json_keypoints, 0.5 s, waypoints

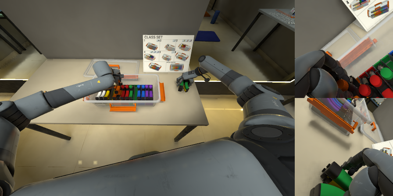R 593 -416 46, 4 -1 -100, 41 91 0, 71, tips 17 5 124, 28 94 127, 6 92 125, -13 40 67. L 642 86 132, -1 2 -100, -98 22 2, 15, tips 17 -30 123, 25 -63 124, 6 -59 124, -14 -43 57. Base. Camera 121 -15 660, 55 -11 -83, -20 -98 0
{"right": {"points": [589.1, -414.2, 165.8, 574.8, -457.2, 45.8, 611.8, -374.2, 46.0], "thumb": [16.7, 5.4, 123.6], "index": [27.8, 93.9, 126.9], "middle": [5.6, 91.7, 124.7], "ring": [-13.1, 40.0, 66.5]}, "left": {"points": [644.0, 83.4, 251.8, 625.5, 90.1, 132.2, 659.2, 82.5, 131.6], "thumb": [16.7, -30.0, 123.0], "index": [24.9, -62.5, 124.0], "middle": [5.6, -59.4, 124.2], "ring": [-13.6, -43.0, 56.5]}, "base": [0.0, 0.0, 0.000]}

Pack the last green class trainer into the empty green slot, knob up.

{"right": {"points": [588.5, -413.5, 165.9, 576.0, -453.2, 45.9, 609.9, -377.3, 46.0], "thumb": [16.7, 11.7, 123.6], "index": [28.8, 102.8, 125.0], "middle": [5.6, 82.0, 124.7], "ring": [-13.1, 40.0, 66.6]}, "left": {"points": [617.4, 90.6, 209.9, 621.7, 91.7, 89.5, 641.6, 88.5, 91.9], "thumb": [20.2, -60.0, 110.9], "index": [24.0, -47.1, 118.0], "middle": [5.6, -45.8, 117.2], "ring": [-13.4, -42.2, 56.3]}}
